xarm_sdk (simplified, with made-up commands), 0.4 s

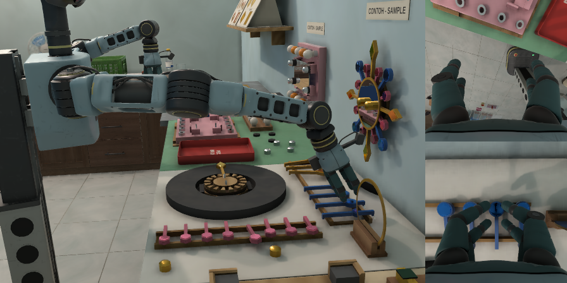R 678 -440 52, 40 -12 -91, -28 -96 0, 17, tips 19 -17 131, 19 16 131, -19 17 131, -19 -17 131. L 382 394 227, 0 0 -100, 0 -100 0, 112, tips 19 66 131, 19 -66 131, -19 -66 131, -19 66 131. Base. Camera 53 -1240 488, 31 90 -29, 94 -34 -4
right.set_servo_cartesian([677.8, -439.5, 51.9, 179.8, -24.9, -16.4])
right.set_gripper_position(128)
right.move_thumb(18.6, -16.7, 131.4)
right.move_index(18.6, 16.4, 131.5)
right.move_middle(-18.6, 17.0, 131.2)
right.move_ring(-18.6, -16.6, 131.2)
left.set_servo_cartesian([382.2, 394.2, 227.0, 180.0, 0.1, -0.1])
left.set_gripper_position(850)
left.move_thumb(18.6, 66.1, 131.0)
left.move_index(18.6, -66.1, 131.0)
left.move_middle(-18.6, -66.1, 131.0)
left.move_ring(-18.6, 66.1, 131.0)
base.move(0.0, 0.0, 0.0)

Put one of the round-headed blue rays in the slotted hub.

right.set_servo_cartesian([677.2, -439.4, 32.7, 179.8, -24.8, -16.4])
right.set_gripper_position(22)
right.move_thumb(18.6, -8.3, 131.4)
right.move_index(18.6, 8.5, 131.5)
right.move_middle(-18.6, 10.3, 131.2)
right.move_ring(-18.6, -9.9, 131.2)
left.set_servo_cartesian([382.4, 394.3, 226.8, 180.0, 0.0, -0.1])
